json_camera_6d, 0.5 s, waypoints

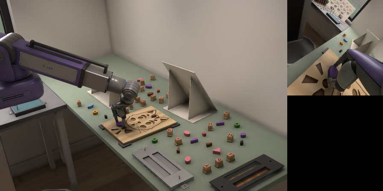R -115 130 1776, 10 90 42, -61 -28 74, 20, tips 15 18 122, 15 70 123, 6 35 83, -8 30 75, -18 31 67. Base. Camera 883, -9 -90 -42
{"arm": {"position": [-0.115, 0.130, 1.776], "rotation": [-0.786, 0.326, -0.525, -0.610, -0.279, 0.741], "gripper": 0.020, "thumb": [0.015, 0.018, 0.122], "index": [0.015, 0.070, 0.123], "middle": [0.006, 0.035, 0.083], "ring": [-0.008, 0.030, 0.075], "little": [-0.018, 0.031, 0.067]}, "base": [0.000, 0.000, 0.000]}

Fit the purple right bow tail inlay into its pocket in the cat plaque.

{"arm": {"position": [-0.110, 0.107, 1.761], "rotation": [-0.812, 0.320, -0.489, -0.576, -0.298, 0.761], "gripper": 0.034, "thumb": [0.014, 0.010, 0.122], "index": [0.015, 0.082, 0.123], "middle": [0.006, 0.036, 0.086], "ring": [-0.008, 0.031, 0.077], "little": [-0.018, 0.032, 0.069]}, "base": [0.000, 0.000, 0.000]}
